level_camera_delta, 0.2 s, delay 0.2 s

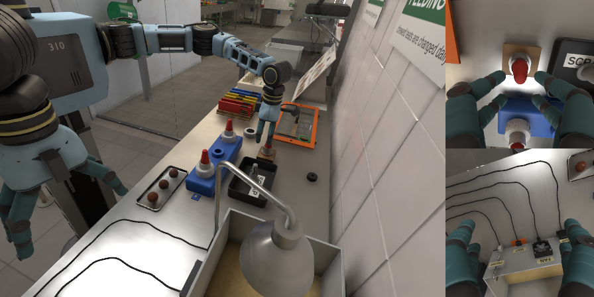R -207 271 204, 0 100 0, 61 0 79, 112, tips 19 -66 131, 19 66 131, -19 66 131, -19 -66 131. L 167 418 640, 0 100 1, -29 1 -96, 36, tips 19 26 131, 19 -26 131, -19 -25 131, -19 25 131. Camera 515, 3 60 80, 100 -5 0

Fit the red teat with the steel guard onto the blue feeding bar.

R500500500500500500500 L499520500500500500501t500500500i500500500m500500500r500500500
